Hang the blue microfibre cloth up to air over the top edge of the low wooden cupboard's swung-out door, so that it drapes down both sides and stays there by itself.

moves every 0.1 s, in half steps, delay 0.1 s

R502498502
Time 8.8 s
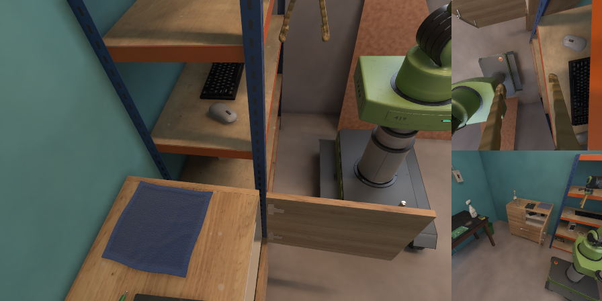C549 R546603424499600501402499519096e680496444

R502502492
R503508476500500500494
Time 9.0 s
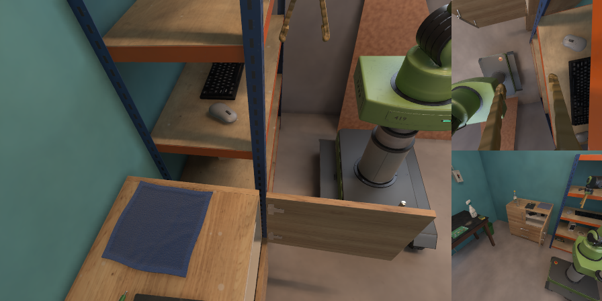C549 R546603424500600501402499519096e680496444

R509516451
R512524427500500500495
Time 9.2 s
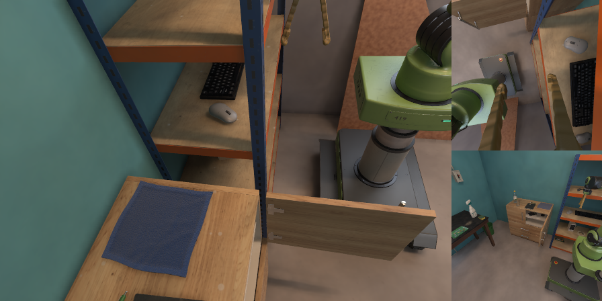C549 R547605418499600501402499519090e679496445

R514528409502500498500
R512530400500502498495
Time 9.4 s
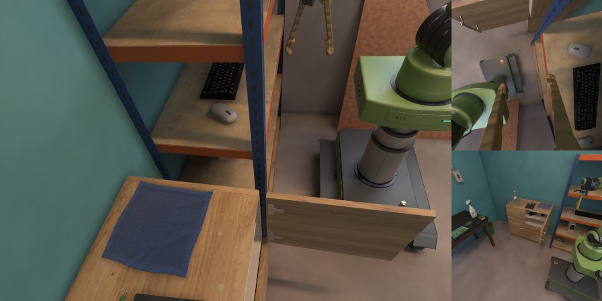C549 R548608408500600503402499519087e676496447

R508532397
R504532397500500500495
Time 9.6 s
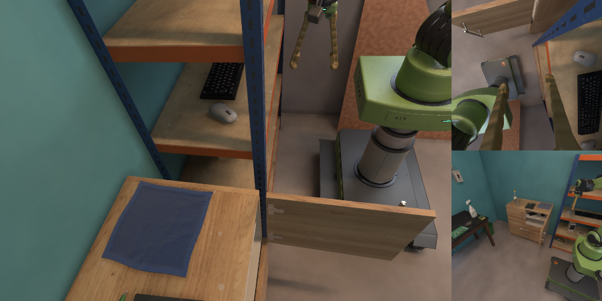C549 R549612397500600503402499520082e671495447

R497532393500500498500
R491530393498502498495
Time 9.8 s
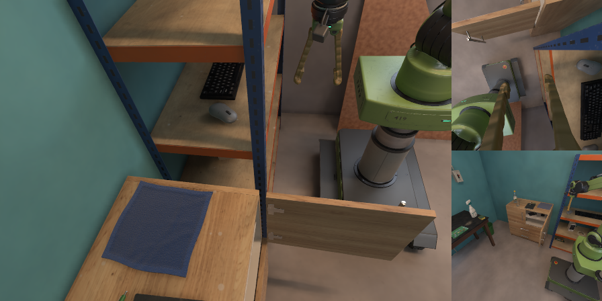C549 R549615386500600505402499520078e664494445

R483530394498502498500
R476528396500500500494
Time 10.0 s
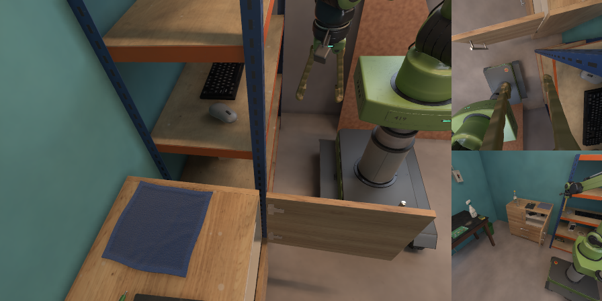C549 R548619374500600505402499521073e655494441

R467528399500500500500
R460526401498500498495
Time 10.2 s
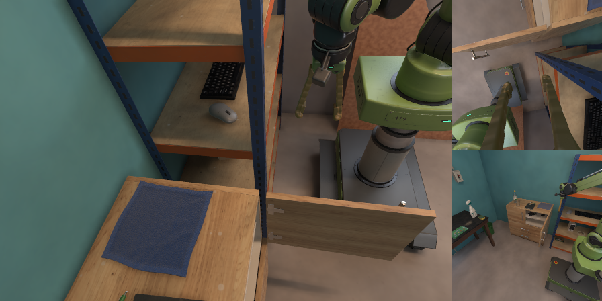C549 R544622363500600506402499521068e646494435

R451526405498500498500
R444524410500502500495
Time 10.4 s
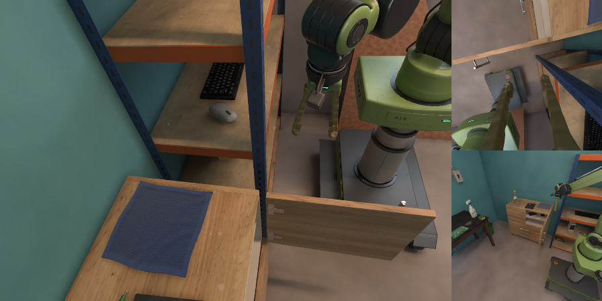C549 R539625352501600507402500521064e637496428

R435524414500502500500
R427524420500500500494
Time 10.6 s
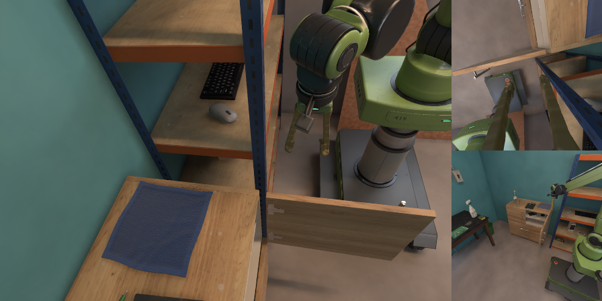C549 R533628343501600508402500521059e628498420

R421522429500500500500
R413520438500502500494
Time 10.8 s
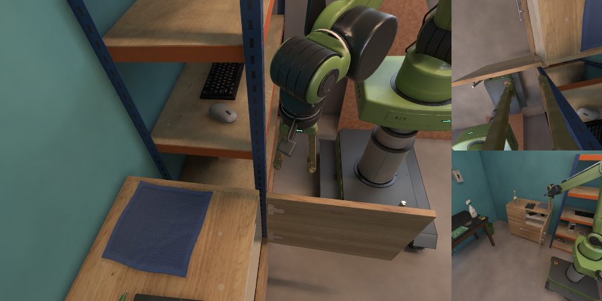C549 R524630334502600508402500521054e620502412

R405518448500502500500
R399516457500500500495
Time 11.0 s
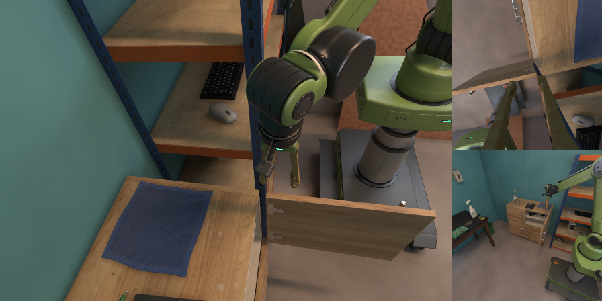C549 R514633328502600509403500522049e611507406

R399516467502500500500
R395516477502500502496
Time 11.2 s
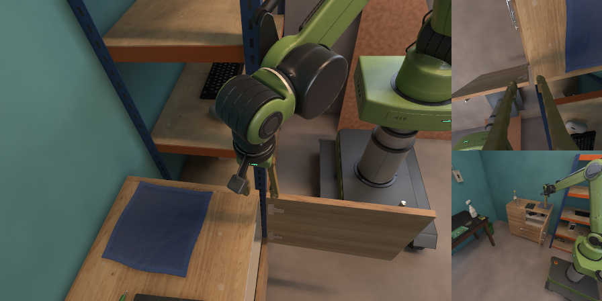C549 R503635324503599510403501522045e602513400

R391514482500500502500
R390512486500502502495
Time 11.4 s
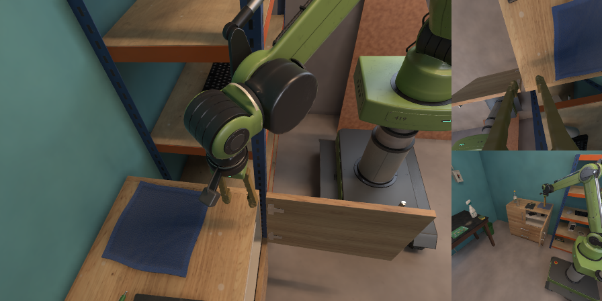C549 R491636322503599510403501522041e594519396

R392518488502502500500
R393524491
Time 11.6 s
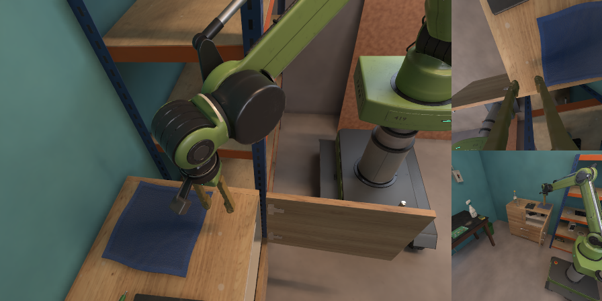C549 R479638320504599511403501523036e586526393

R405538495
R422554501
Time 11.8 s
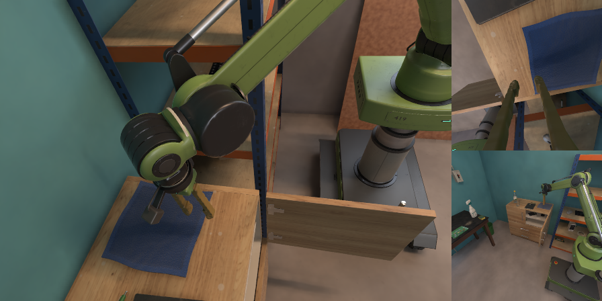C549 R469643319504599512403501523036e578534390

R450556503
R474544505502500502497
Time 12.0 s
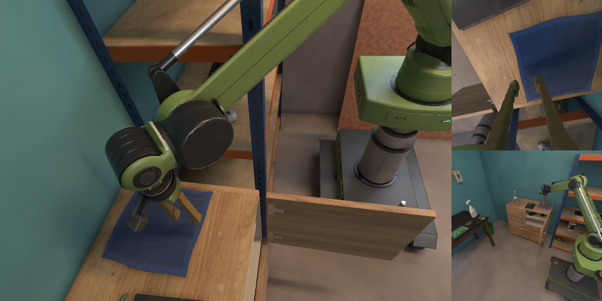C549 R463648319504599511403501523036e575538389

R492524507
hold
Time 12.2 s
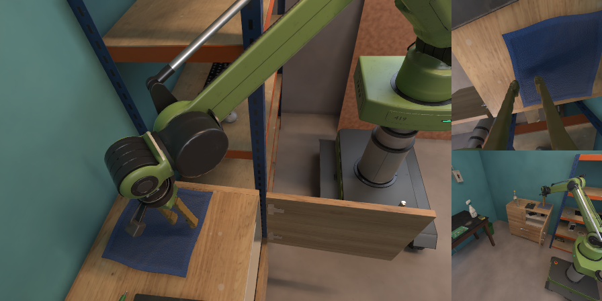C549 R461653319503599512403500523033e572542388

hold
R500496502
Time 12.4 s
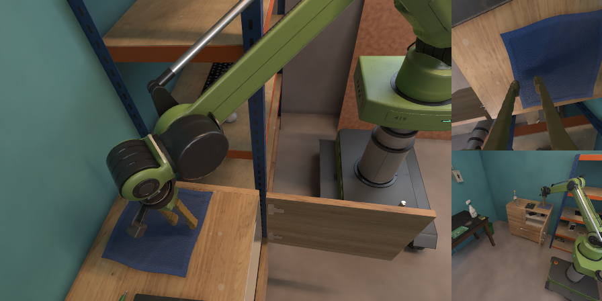C549 R462653320503599512403500523033e572542388

hold
hold
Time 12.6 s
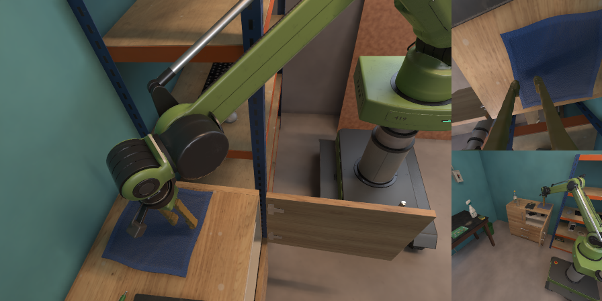C549 R461653320503599512403500523033e572542388

hold
hold
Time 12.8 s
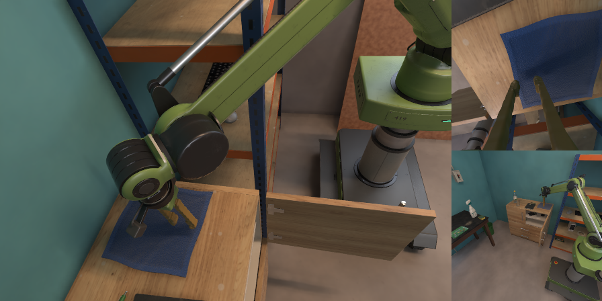C549 R461653320503599512403500523033e572542388

hold
R501496504
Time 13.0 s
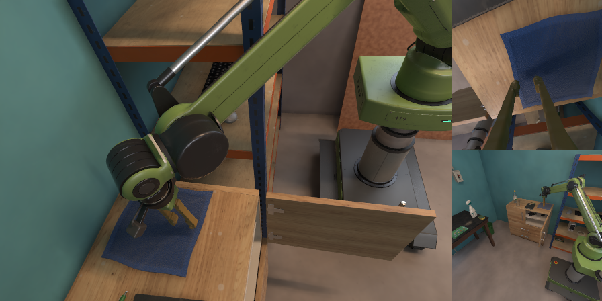C549 R461653320503599512403500523033e572542388

hold
hold
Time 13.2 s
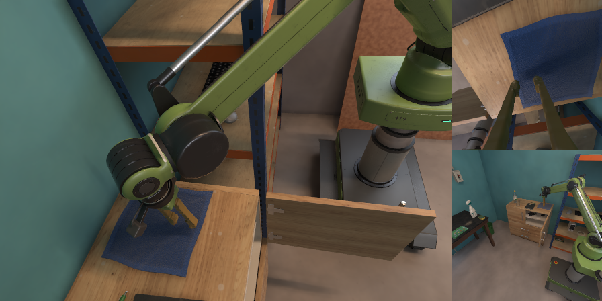C549 R461652320503599512403500523033e572542388

hold
R500498502498500500500
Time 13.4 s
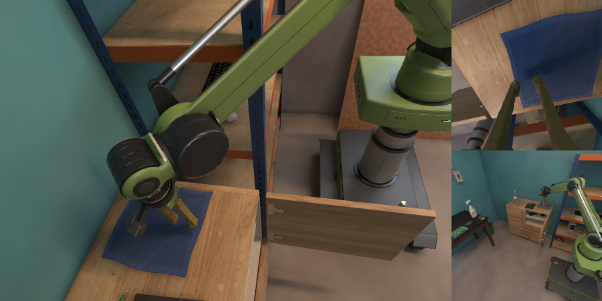C549 R461653320503599512403500523033e572541388

R498502502496500501500
R498508502496500501500
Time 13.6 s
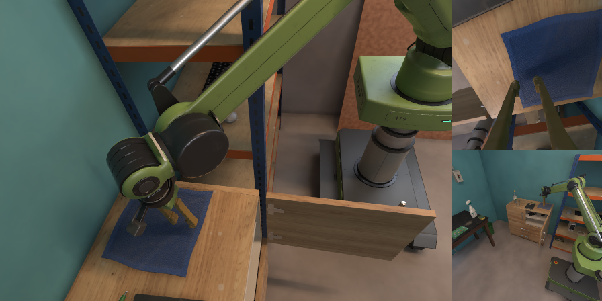C549 R461653320503599511403500523033e572541388

R498510500494502501500
R498510500494502501500
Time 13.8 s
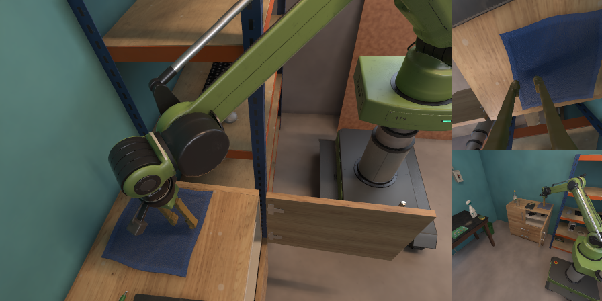C549 R461654320502600509403500524033e572541389

R500508502494500501500
R498508500493500503500
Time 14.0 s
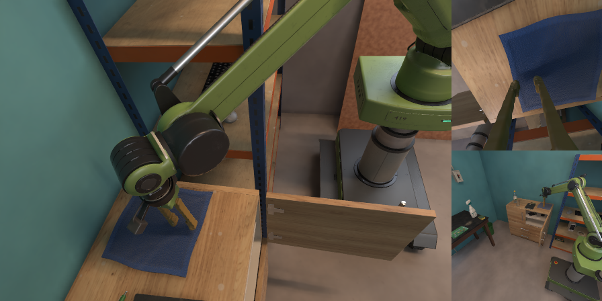C549 R461655320502600507403500524033e572541389

R498508500
R500510500
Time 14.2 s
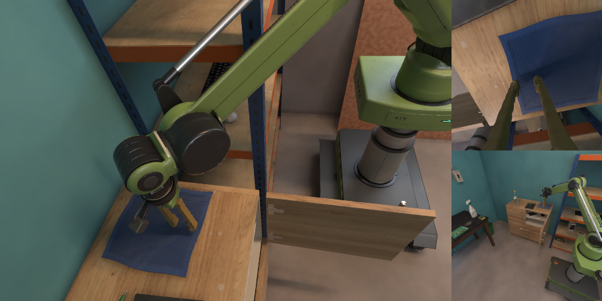C549 R461656319501600505403500524033e572541389

R500512500
R500510502
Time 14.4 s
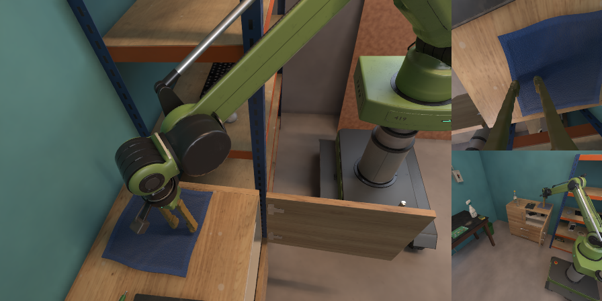C549 R461658319501600505403500524033e571541389

R502508502
R502510502
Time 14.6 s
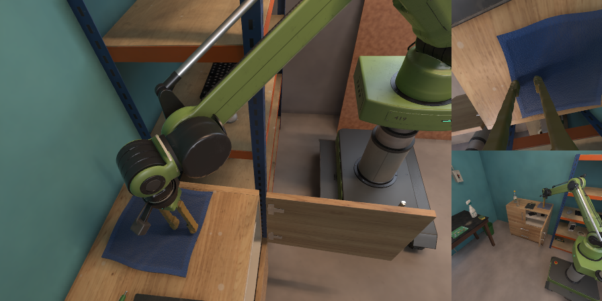C549 R461659319501600505403500524033e571542389

R500508502
R500508502
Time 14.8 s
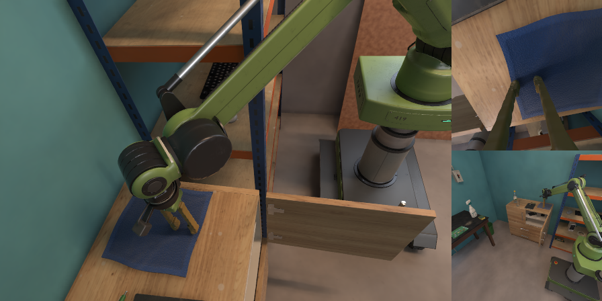C549 R461660319501600505403500524033e571542389

R500508502
R500510502
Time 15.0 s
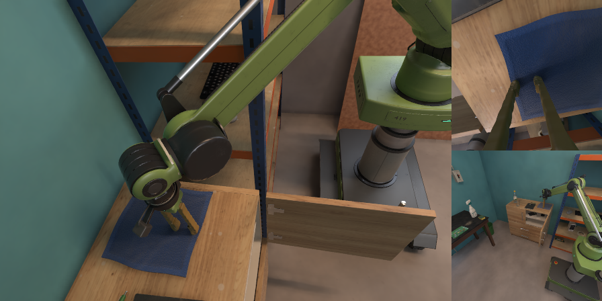C549 R461661319501600505403500524033e570542389

R502498502
hold
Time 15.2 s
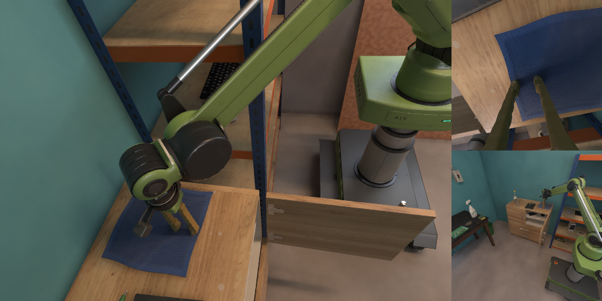C549 R461661319501600505403500524033e571542389

hold
R500500502
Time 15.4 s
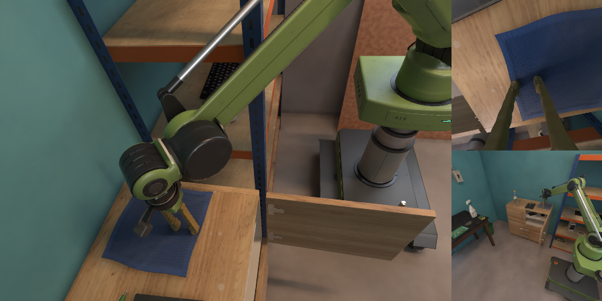C549 R461661319501600505403500524033e571542389

hold
hold
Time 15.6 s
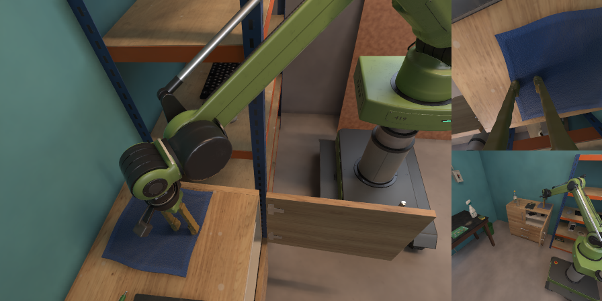C549 R461661319501600505403500524033e571542389

R500500502500500500490
R500502502500500500490
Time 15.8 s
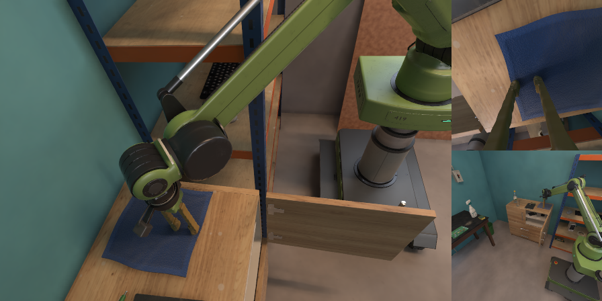C549 R461661319501600505403500524033e571542389

R500502502500500500490
R500502502
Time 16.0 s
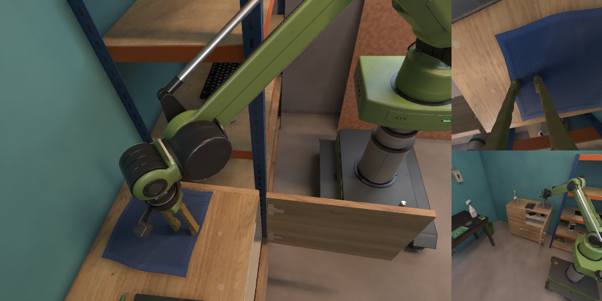C549 R461661319501600505403500524028e571542389

R500502502498500500490
R500502502498500500490
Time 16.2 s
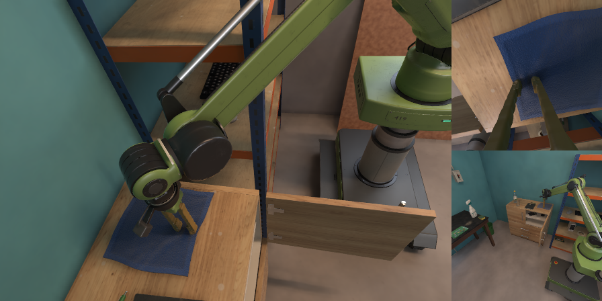C549 R461661319501600505403500524019e571542389

R500502502500500500490
R500502500500500500493
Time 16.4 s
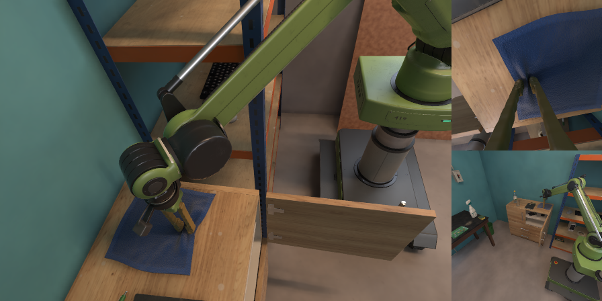C549 R461661319501600504403500524009e570542389

R500502502500500500495
R500502502
